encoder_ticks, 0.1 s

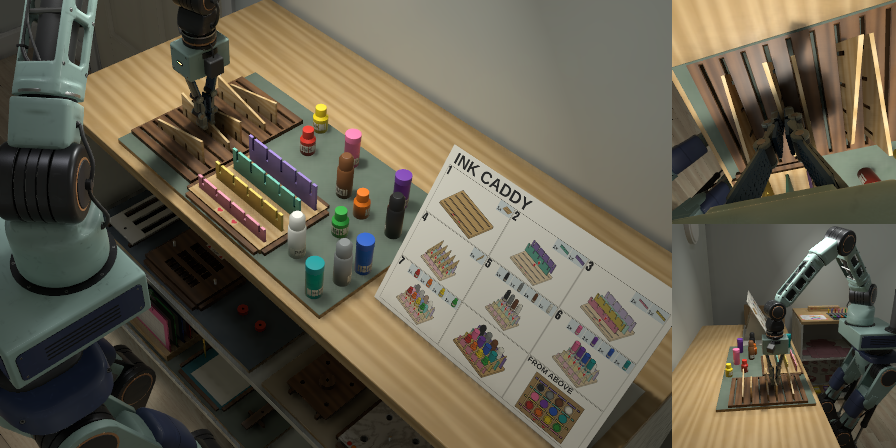R joints -45 46 -20 95 21 43 -75, 481 275 857, 0 0 -100, 100 1 0, 4. Torso joints 370. Base. Camera -274 -828 1910, 51 48 -71, 72 -69 5
1531,2569,1824,3133,2289,2532,1195,4,370,0,0,2048

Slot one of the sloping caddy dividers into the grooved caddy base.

1529,2559,1822,3135,2285,2539,1197,0,370,0,0,2048
